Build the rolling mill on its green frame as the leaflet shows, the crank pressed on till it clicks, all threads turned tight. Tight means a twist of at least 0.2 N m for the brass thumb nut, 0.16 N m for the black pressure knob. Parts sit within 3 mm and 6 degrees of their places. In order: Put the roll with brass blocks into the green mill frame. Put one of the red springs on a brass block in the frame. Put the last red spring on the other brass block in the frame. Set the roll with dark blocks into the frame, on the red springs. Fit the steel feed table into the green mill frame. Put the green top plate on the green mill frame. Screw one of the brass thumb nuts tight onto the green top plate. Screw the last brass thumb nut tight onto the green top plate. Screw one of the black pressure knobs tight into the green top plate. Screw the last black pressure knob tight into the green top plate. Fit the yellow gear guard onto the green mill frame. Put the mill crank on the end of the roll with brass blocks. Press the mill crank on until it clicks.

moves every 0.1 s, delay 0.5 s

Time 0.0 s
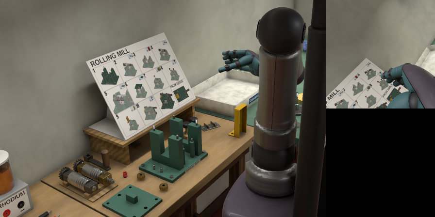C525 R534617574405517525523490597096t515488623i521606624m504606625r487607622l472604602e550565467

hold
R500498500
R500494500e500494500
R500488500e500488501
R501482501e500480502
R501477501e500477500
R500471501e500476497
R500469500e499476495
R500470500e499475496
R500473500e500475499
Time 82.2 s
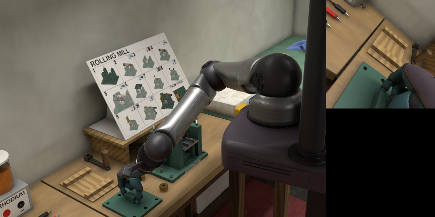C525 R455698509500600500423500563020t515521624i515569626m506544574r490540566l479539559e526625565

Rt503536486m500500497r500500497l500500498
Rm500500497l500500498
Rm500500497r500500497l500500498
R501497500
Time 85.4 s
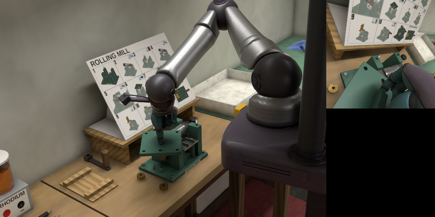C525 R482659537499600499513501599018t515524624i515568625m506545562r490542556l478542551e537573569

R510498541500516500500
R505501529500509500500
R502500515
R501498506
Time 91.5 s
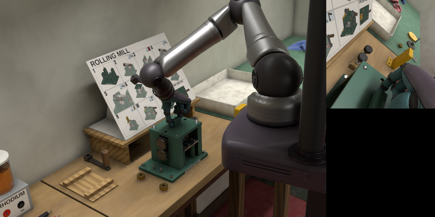C525 R492666569502600499563500578017t517524624i517568625m506545562r490543556l478542551e550573571

Rt498495500i498509500m500498507r500498506l500498505
Rt499499500i498508500m500499508r500499504l500499504
R501499499t499501500i498506500m500500506r500499503l500499503
R501495499m500500505r500500502l500500502
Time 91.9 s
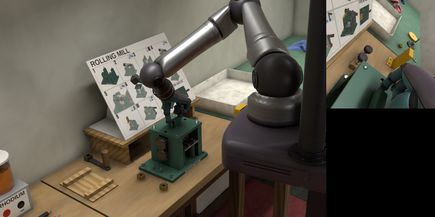C525 R492666569502600499563500578021t517521624i517571626m506545562r490543556l478542551e549573571

R501489499
R501482499i501496500r500500502l501500502e505491497
R501477499i501494500r500500502e506489496
R500477499l500500502e506489496
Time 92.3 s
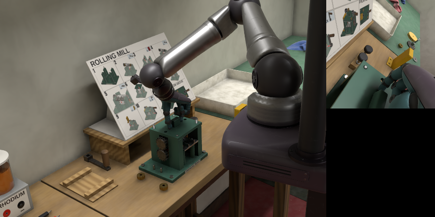C525 R492666569502600499563500578029t516517624i515579625m506543570r490541561l478540555e549573571

R501481499r500500502l500500502
R500488499
hold
Rr500499501
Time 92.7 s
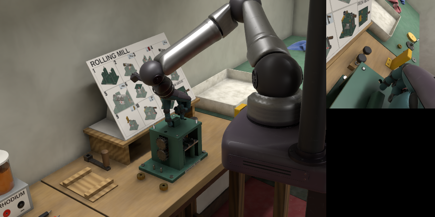C525 R492662569502600498563500578029t515517624i515580626m506543574r490541563l478540557e551571570

hold
hold
Ri500501500m500500501
Rt500493501i501509501m499501512
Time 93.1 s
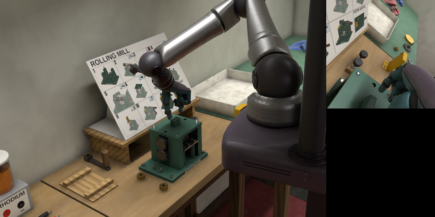C525 R492656569502600499563500578027t515517624i515576626m506543574r490541565l478539560e552568569

Rt500483501i504520501m498511532
Rt500475500i506522500m499539547
Rt500477497i506517498m501559537
Ri505511498m502545518
Rm501526501
Rt500498500m500511499
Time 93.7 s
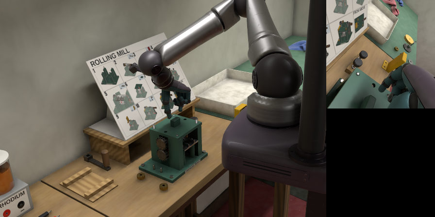C525 R492656569502600498563500578033t515514625i516582626m506543581r490540566l478539560e552568569

Rm500507500
hold
hold
hold
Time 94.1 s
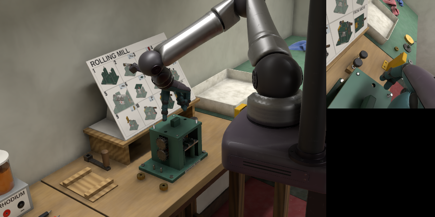C525 R492656569502600498563500578096t515489623i523604625m506598626r490540566l478539560e552568569

hold
hold
hold
hold
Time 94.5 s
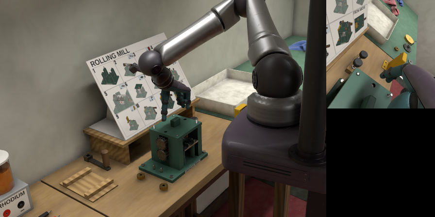C525 R492656569502600498563500578096t515488623i524605624m506607625r490540566l478539560e552568569

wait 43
R499491498500498500500t500505501i500497501m500497500
R496483495500494501500t500517501i500485501m500488500
R489479488503485502500t500516501e501486495
R481483481506475504500t500513500i500489500m500488500e497487495
R472495473512465508500t500513500i500490500m500488500e490492496
R467507469516457511500t500514500i500489500m500488500e486497498
R466519467519451511500t500514500i500490500m500488500e481503501
R467525467519446509500t500504500i500489500m500488500e479508502
R469532468516444503500t500502500i500495500m500490500e481510503
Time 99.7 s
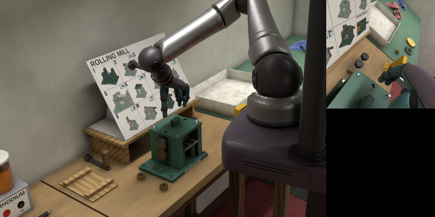C525 R489651567500600500554500584075t515503624i523591626m506596625r490540566l478539560e552564567

R470536471512442497500t500502500i500495500m500495500
R472540475507442489500m500497500
R475543479502443483500i500496499m500498499
R479546484497446480500t500508499i500494499m500494499r500501498l501500498
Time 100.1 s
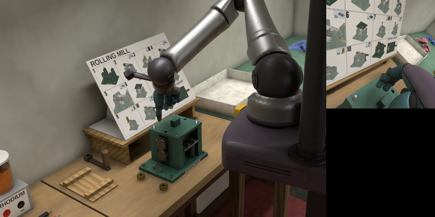C525 R478654557485598516506485599046t515519624i523579626m506581626r490540566l478539560e546564567

R483547489494451480500t500501500i501500500m501500500r499500500l500499500
R488545493494459484500i500502500m500501500e493511504
R492542496495467489500r500500501l500500501e498526510
R496535498497477494500m500501500e505534514
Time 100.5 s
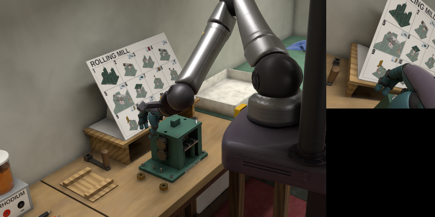C525 R466667547479597515441475577037t515520624i523573626m506573625r490540566l478539560e542565567

R498526500499485498500t500499500e507531512
R499514499e507521508
hold
hold
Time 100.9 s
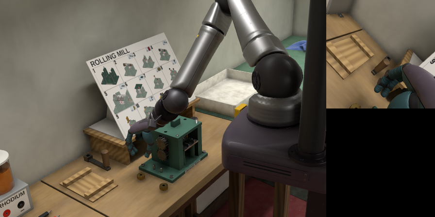C525 R461683542497600503406496533034t515523624i524572625m506572625r490540566l478539560e539567567

R501500500
hold
hold
hold
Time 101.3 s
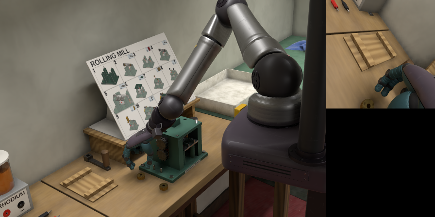C525 R460692542500600501401500516036t515522624i524572625m507572625r490540566l479539560e540575570

R500507500e503511504
R500514500499500500500e508524507
R501518500e510529508
R501517500e508528506
R501514500e508523505
R500512499e507521504
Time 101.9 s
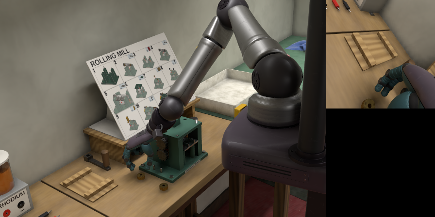C525 R460692542500600501401500516036t515521624i524572625m507572625r490540566l479539560e541577571

R501508499
R501504499
hold
hold
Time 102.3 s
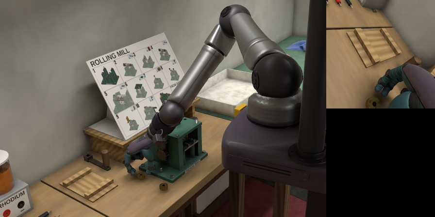C525 R460698542500600500401500516036t515521624i524572625m507572625r490540566l479539560e544586573

Rt500505500i500496500m500496500
hold
Rt500505500i500496500m500496500
Rt500504500i500496500m500496500
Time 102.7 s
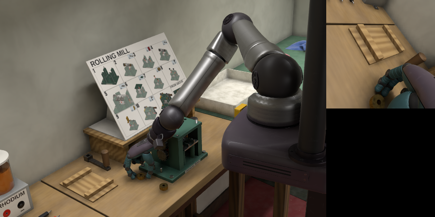C525 R460701542500600500401500516036t515521624i524572625m507572625r490540566l479539560e545590574

Rt500504500i500496500m500496500
Rt500504500i500496500m500496500
Rt500502500i500496500m500495500
Rt500501500i500501500m499500500
